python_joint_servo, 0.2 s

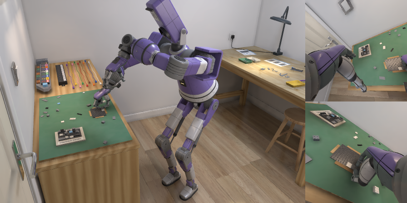R joints 74 55 -54 121 32 -87 77, 514 -225 13, 2 6 -100, 93 -37 -1, 4, tips 18 33 107, 18 59 108, 7 45 63, -10 43 56. L joints 132 16 -78 99 66 -98 78, 532 -39 251, 0 0 -100, -100 0 0, 96, tips 15 12 123, 21 -106 124, 4 -106 125, -13 -107 122. Torso joints 364. Base. Camera 1205 1005 766, -60 -66 -46, -74 67 0
right.servo_j([1.300, 0.962, -0.936, 2.118, 0.550, -1.520, 1.342])
right.gripper.move(0.004)
right.move_thumb(0.018, 0.033, 0.107)
right.move_index(0.018, 0.059, 0.108)
right.move_middle(0.007, 0.045, 0.063)
right.move_ring(-0.010, 0.043, 0.056)
left.servo_j([2.310, 0.282, -1.355, 1.728, 1.155, -1.710, 1.370])
left.gripper.move(0.096)
left.move_thumb(0.015, 0.012, 0.123)
left.move_index(0.021, -0.106, 0.124)
left.move_middle(0.004, -0.106, 0.125)
left.move_ring(-0.013, -0.107, 0.122)
torso.move(0.364)
base.move(0.000, 0.000, 0.000)

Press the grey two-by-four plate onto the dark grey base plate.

right.servo_j([1.298, 0.960, -0.938, 2.114, 0.547, -1.517, 1.341])
right.gripper.move(0.000)
right.move_thumb(0.018, 0.036, 0.104)
right.move_index(0.019, 0.053, 0.105)
right.move_middle(0.007, 0.045, 0.062)
right.move_ring(-0.010, 0.042, 0.056)
left.servo_j([2.310, 0.282, -1.355, 1.727, 1.154, -1.710, 1.369])
